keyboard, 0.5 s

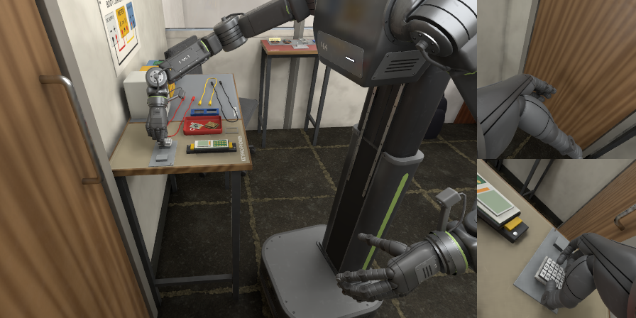R -242 497 792, 0 100 0, 7 0 -100, 17, tips 14 18 91, 14 58 92, 5 37 58, -8 34 52, -18 34 47. L 198 411 291, -68 48 55, 60 -7 80, 81, tips 13 10 103, 18 -89 104, 3 -90 105, -11 -90 102, -24 -88 86. Base. Camera 517, 0 58 81, 100 -1 0

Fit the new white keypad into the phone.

R> d79 r22 s5 x15 thumb 0 3 -1 index 1 -3 -1 middle 0 0 -4 ring 0 0 -3 little 0 0 -1
